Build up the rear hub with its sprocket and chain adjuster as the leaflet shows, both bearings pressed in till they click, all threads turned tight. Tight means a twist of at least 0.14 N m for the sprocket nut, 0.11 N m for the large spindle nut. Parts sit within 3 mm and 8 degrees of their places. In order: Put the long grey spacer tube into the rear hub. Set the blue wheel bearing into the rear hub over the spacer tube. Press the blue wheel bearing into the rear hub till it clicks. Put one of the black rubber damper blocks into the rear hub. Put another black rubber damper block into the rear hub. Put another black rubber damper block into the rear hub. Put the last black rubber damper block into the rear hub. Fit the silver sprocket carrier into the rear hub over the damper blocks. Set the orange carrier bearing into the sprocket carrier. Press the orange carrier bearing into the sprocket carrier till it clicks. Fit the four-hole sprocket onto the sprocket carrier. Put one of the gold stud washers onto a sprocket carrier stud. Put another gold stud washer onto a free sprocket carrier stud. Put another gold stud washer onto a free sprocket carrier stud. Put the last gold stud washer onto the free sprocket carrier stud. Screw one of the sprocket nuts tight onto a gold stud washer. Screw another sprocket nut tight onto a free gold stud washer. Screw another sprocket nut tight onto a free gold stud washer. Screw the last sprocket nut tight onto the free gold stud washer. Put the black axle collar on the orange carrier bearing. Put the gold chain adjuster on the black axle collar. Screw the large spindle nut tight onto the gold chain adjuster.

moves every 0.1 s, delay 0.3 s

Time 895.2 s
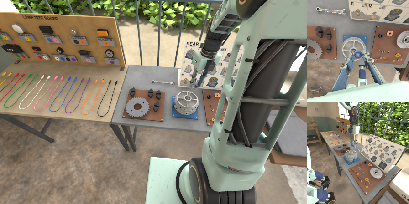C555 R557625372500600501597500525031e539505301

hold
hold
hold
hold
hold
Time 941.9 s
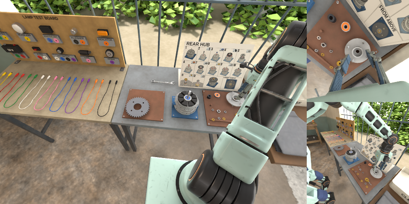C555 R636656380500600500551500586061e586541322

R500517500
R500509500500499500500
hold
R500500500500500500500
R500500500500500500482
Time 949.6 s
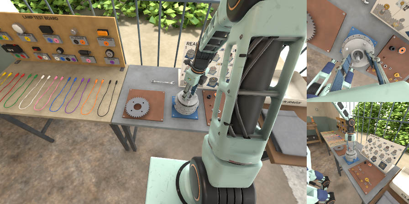C555 R553643367500600500577500564057e540509307

R525473509500498500500
R546490518500497500500
R557510523499496501500
R558523523500496500500
R556531521500495500500
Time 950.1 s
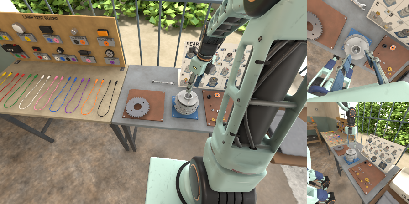C555 R560626371500600501576499565051e544506302

R554535521501495500500
R553538521501495499500
R551540520501495499500
R545541517501496499500
R538540514501497499500
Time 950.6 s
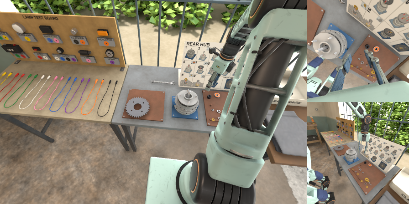C555 R587638381499600499571501571051e557517316

R525532510501497499500
R513524506
R505513503
hold
hold
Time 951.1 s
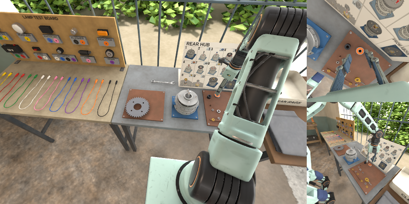C555 R609658389499600499565501576051e571537328

hold
hold
hold
hold
R499508500
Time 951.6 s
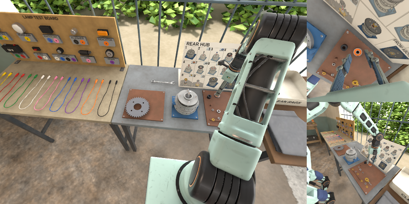C555 R610662390500600500565500576051e573539329

R499516500
R499518500
R500514500
R500507500
hold
R500500500
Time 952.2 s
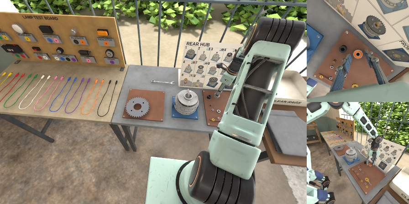C555 R610668389500600500565500576051e574543331

R500500500500500500484
hold
hold
hold
hold
hold
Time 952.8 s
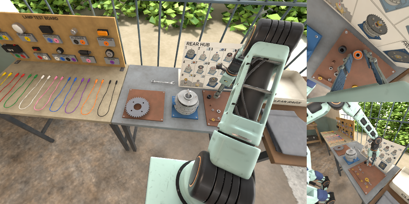C555 R610669390500600500565500576037e574543331

R500500500500500500497
hold
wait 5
R500489500
R498475499
R494460498e488475489
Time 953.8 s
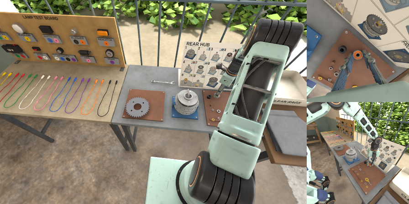C555 R610669390500600500565500576036e574543331

R488450496e483468485
R478446493e479464481
R469449490e476463478
R460455487e472464476
R453461485
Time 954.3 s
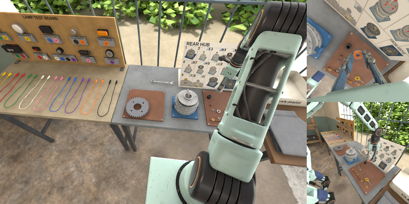C555 R605647388500600500565499576036e567529324

R447469484
R444475483
R443482482
R442487481
R445493482
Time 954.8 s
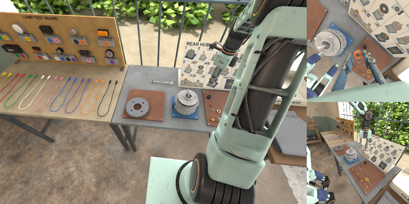C555 R579628380501600501565499576036e551511309

R451498485
R464502490
R477504493
R489504496
hold
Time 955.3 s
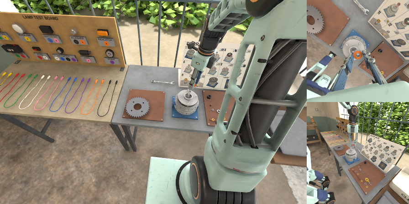C555 R553624372501600501565499576036e541504299

hold
hold
hold
hold
hold
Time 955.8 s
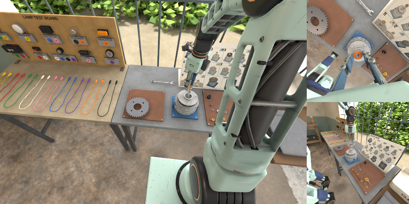C555 R550625371500600500565500576036e540504299

R501500500
R502502498
R503503497
R504503497
R504503497
R504503497
R504503497
R504503496
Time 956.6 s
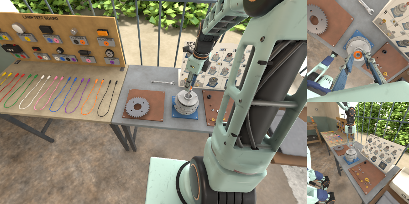C555 R551627369500600500565500576036e541504299

R502504497
R501504499
R500505500
R500504500
hold
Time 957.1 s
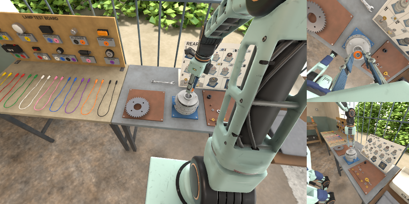C555 R553628368500600500565500576036e542504299

hold
hold
R500511501
R500521501
R500522500
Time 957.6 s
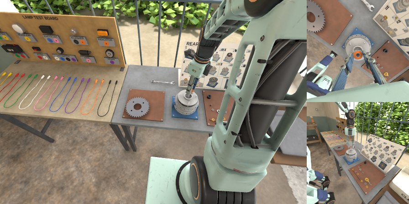C555 R553630368500600500565500576036e542505300

R500515500
R500508500
hold
hold
hold
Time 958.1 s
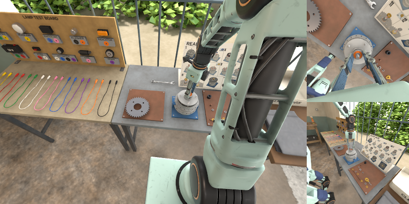C555 R553639368500600500565500576036e542508305

R500501500
R500503500
R500505500
R500505500
R500503500
hold
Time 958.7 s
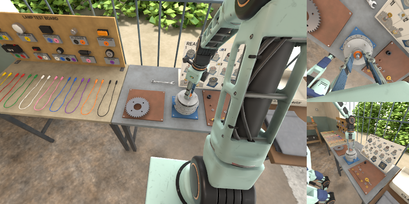C555 R553640368500600500565500576036e542508305

hold
R500500500500500500507
hold
hold
hold
hold
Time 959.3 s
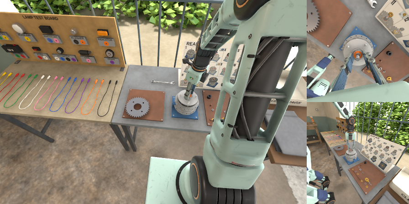C555 R553641368500600500565500576036e542508306

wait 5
R500498500
R500497500500500500473
hold
R500499500
hold
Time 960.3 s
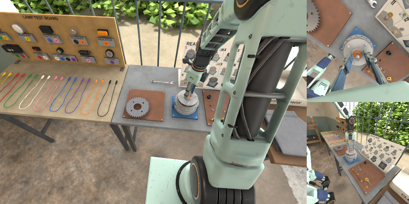C555 R553640368500600500565500576041e542508306

hold
hold
R500501500
R500503500
R500504500
R500504500
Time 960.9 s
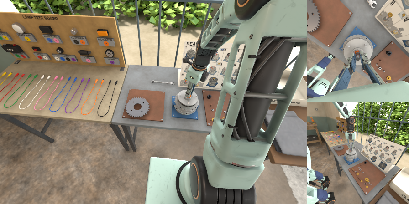C555 R553640368500600500565500576017e542508305

R500504500
R500503500
R500505500
R500506500
R500507500
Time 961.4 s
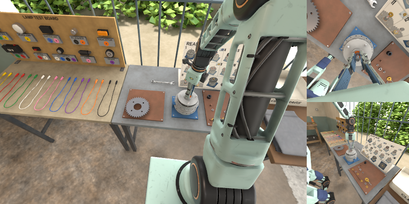C555 R553641368500600500565500576016e542509307

R500509500
R500510500
R500511500
R500512500
R500514500
R500515500
hold
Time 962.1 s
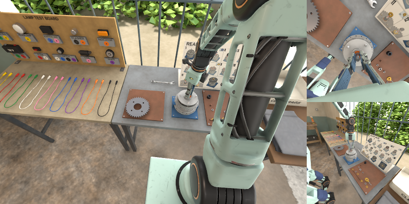C554 R553641369500600501565499576016e543509308

R500514500
hold
hold
R500502500
R500488500
R500470500
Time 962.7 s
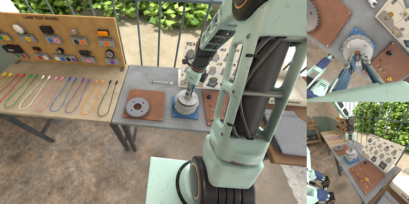C554 R553642369500600500565500576016e543509308

R496459498501499500540
R477469494501495499540
R455484491501491499540
R441500488502489498539
R439511487503487498500
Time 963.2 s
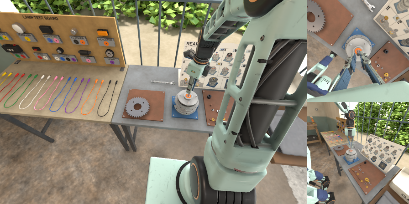C555 R549628367500600501563499578025e540503297

R439519487503486498500
R439522487503485498500
R439524488504485499500e474506506
R441526488504485499500
R443528488504485499500
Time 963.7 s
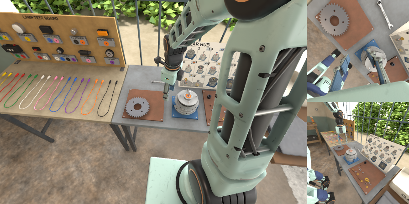C555 R516634360504600507542492591064e530503294

R443531488504486500500
R449532489503488501500
R457531491502490500500
R471526495502493500500
R484520497501496501500
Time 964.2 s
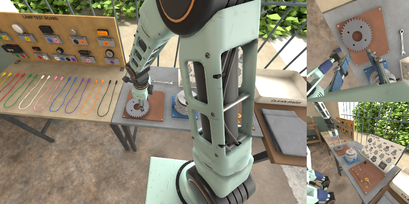C555 R488648354503599514519486597064e517507299

R494510499
R499503500
hold
hold
hold
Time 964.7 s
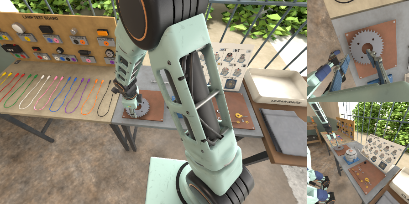C555 R477658352502599516510484598064e504514303

hold
hold
R499511499
R498521499
R498524500
R499518502
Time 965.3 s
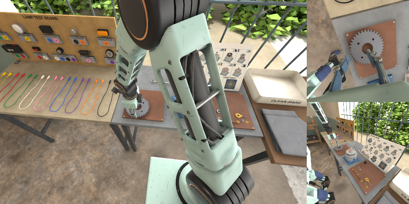C555 R477660352501599516510484598064e504515304

R500510501
hold
hold
R500500500500500500483
R500500500
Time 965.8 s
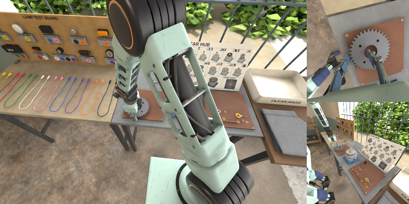C555 R476668352501599516510484598064e499520308

hold
hold
hold
hold
R500500500500500500490
